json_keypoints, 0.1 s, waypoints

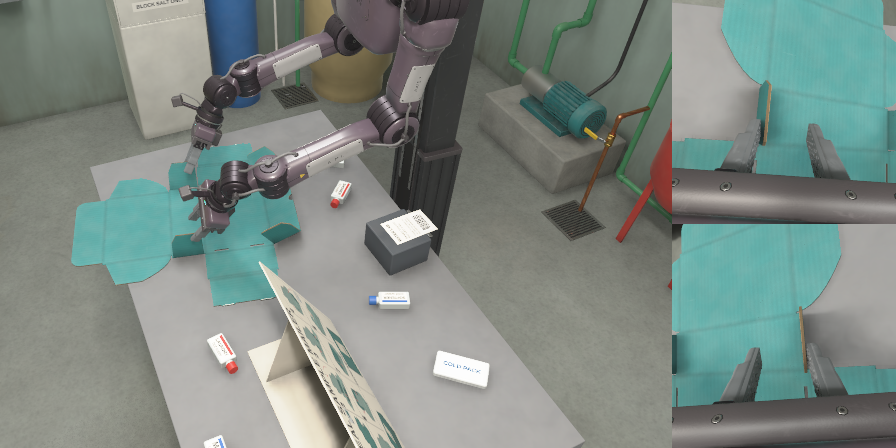R 510 -136 81, 52 19 -83, -15 -94 -31, 44. L 544 94 83, 44 -34 -83, -14 -94 31, 45. Base. Camera 651 1155 1118, -28 -65 -70, -93 37 3
{"right": {"points": [447.1, -159.1, 180.2, 514.5, -105.9, 90.5, 505.0, -165.8, 70.6]}, "left": {"points": [490.9, 134.5, 182.8, 539.5, 63.6, 93.1, 548.8, 124.3, 73.4]}, "base": [0.0, 0.0, 0.000]}

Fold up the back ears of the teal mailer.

{"right": {"points": [446.9, -137.9, 173.6, 517.9, -78.7, 90.7, 508.8, -136.6, 66.0]}, "left": {"points": [484.9, 113.6, 175.5, 534.5, 35.6, 92.4, 543.5, 94.3, 67.6]}, "base": [0.3, 0.0, 0.000]}
